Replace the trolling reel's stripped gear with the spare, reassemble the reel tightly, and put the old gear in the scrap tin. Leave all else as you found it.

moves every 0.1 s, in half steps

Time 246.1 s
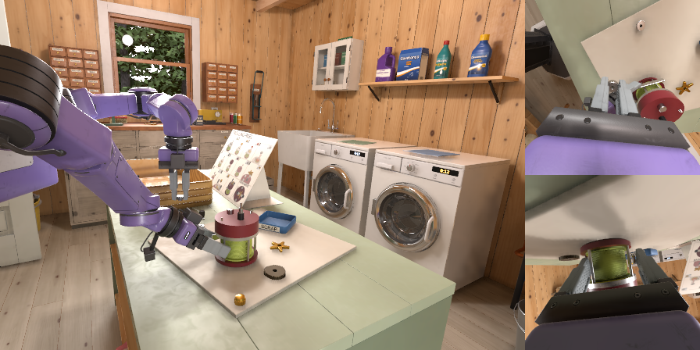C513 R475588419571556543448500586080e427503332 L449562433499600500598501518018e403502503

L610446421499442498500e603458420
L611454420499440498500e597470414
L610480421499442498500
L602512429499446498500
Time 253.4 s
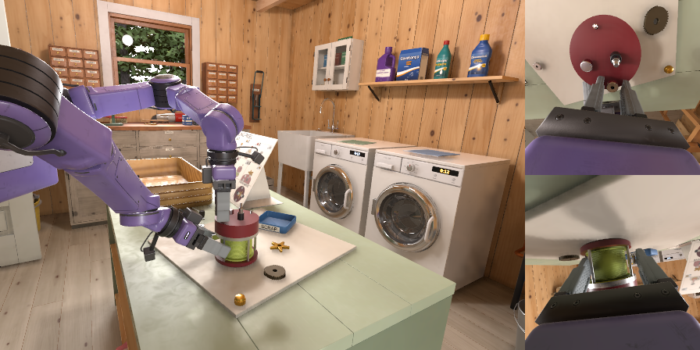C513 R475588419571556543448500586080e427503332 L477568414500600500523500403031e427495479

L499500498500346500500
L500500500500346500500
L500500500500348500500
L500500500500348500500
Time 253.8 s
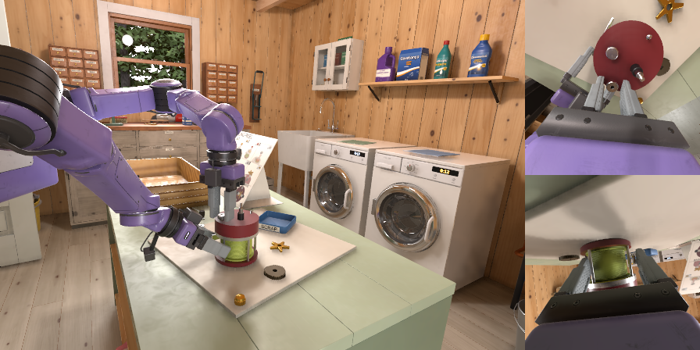C513 R475588419571556543448500586080e427503332 L476568414500600500593500462031e427498480

L500500500500348500500
L500500500500348500500
L500500500500354500500
L500500500500394500500
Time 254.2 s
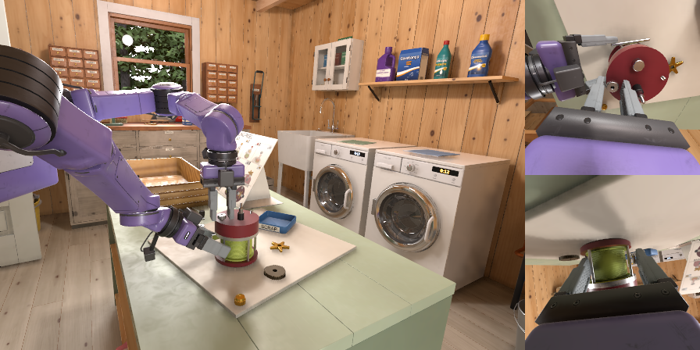C513 R475588419571556543448500586080e427503332 L477568414500600500591500542031e427500481

L500500500500440500469
hold
hold
L500500500
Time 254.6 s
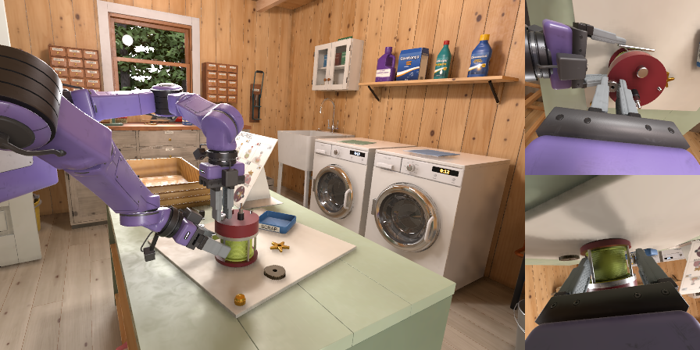C513 R475588419571556543448500586080e427503332 L477568414500600500582500557018e427501481

L500500500500508500500
L500500500500548500500
L500500500500594500500
L500500500500630500500
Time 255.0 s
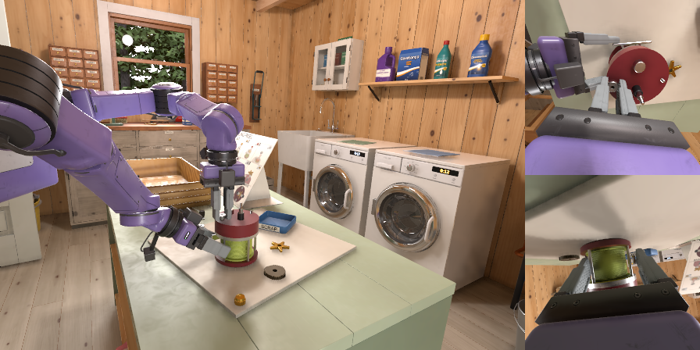C513 R475588419571556543448500586080e427503332 L476568414500600500595500531018e427500481

L500500500500646500500
L500500500500652500500
L500500500500654500500
L500500500500654500500
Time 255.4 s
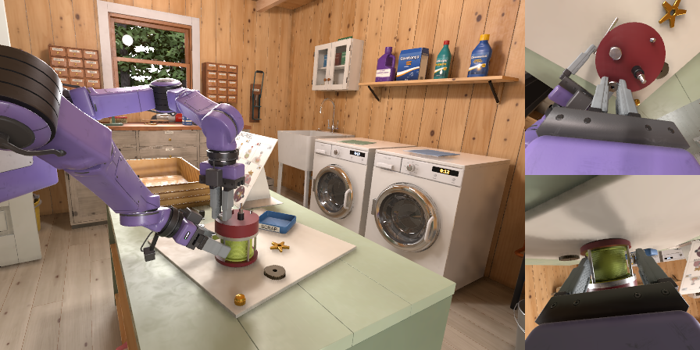C513 R475588419571556543448500586080e427503332 L476568414500600500587500450018e427498480

L502500499500654500500
L502500499500654500500
L502500499500654500500
L502500499499654498500
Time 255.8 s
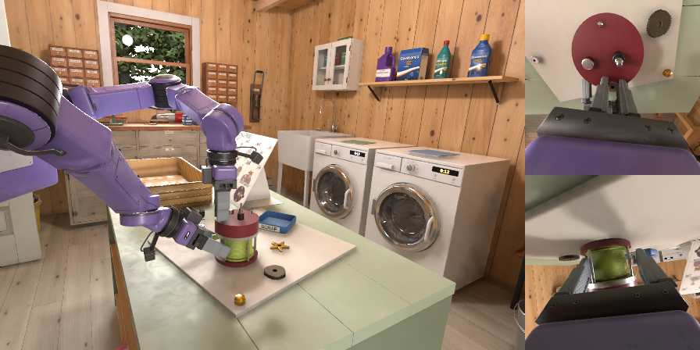C513 R475588419571556543448500586080e427503332 L476568414499600500520500402018e427495479

L502500499499654498500
L502500499499654498500
L502502499500654500500
L502502499500654500500e501498497
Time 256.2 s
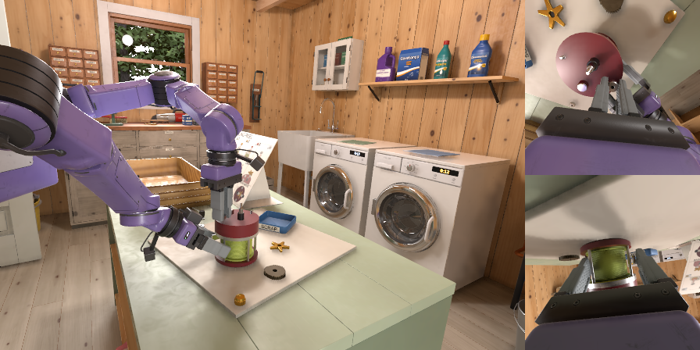C513 R475588419571556543448500586080e427503332 L476568414500600500439500421018e427493479

L502502499500654500500
L501502497500656500500
L501502497498656501500
L501502497498656501500
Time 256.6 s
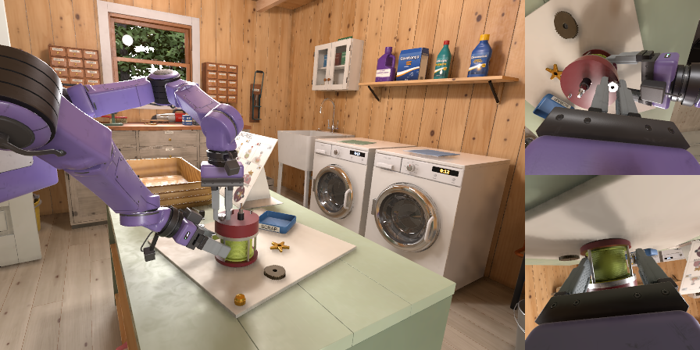C513 R475588419571556543448500586080e427503332 L476568414500600500400500494018e427492478

L501502497498654501500
L501502497500654500500
L501502497500654500500
L499502498500654500500
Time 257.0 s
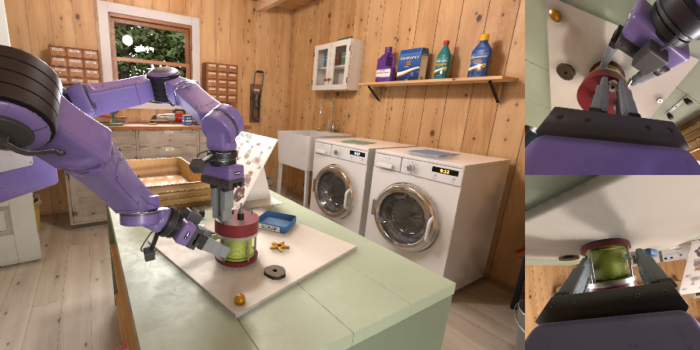C513 R475588419571556543448500586080e427503332 L477568414500600500430500572018e427490478

L499502498500654500500
L499502498500654500500
L499502498500646500500
L499502498500608500500
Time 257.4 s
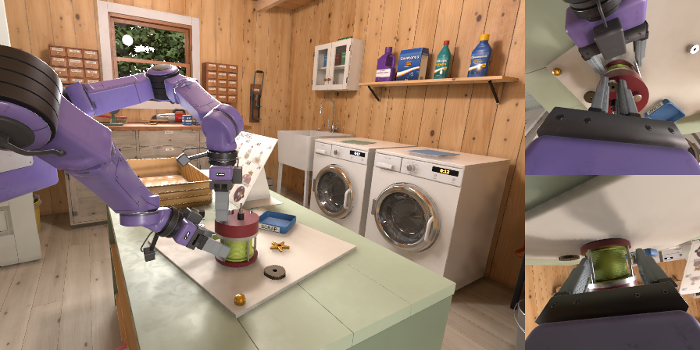C513 R475588419571556543448500586080e427503332 L477568414500600500506500600018e427489477

L499502498500562500513
hold
hold
hold
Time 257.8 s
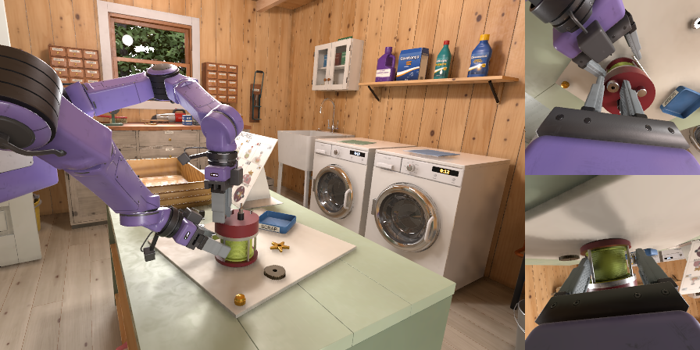C513 R475588419571556543448500586080e427503332 L476569414500600500524500597031e427488477

hold
hold
L500498500500452500500
L500498500500406500500
L500498500500366500500
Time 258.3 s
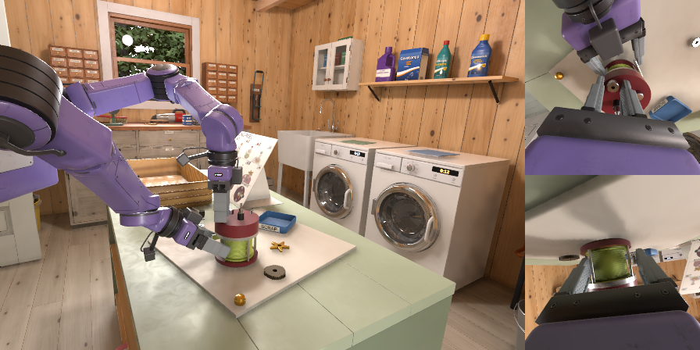C513 R475588419571556543448500586080e427503332 L476569414500600500504500600031e427488477

L500498500500354500500
L500498500500348500500
L500500500500348500500
L500500500500348500500e501514506
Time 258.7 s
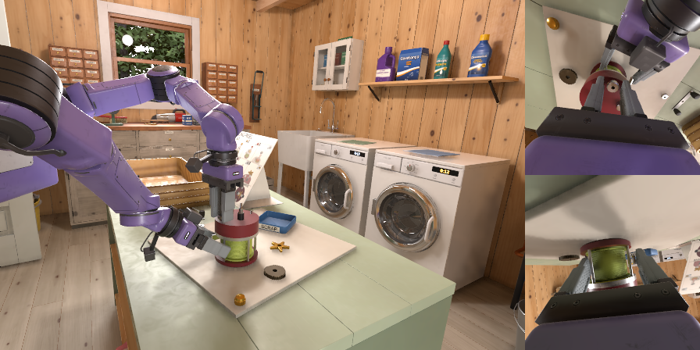C513 R475588419571556543448500586080e427503332 L476568414500600500423500563031e427489477

L500500500500348500500
L500500500500348500500
L500500500500348500500
L500500500499348498500
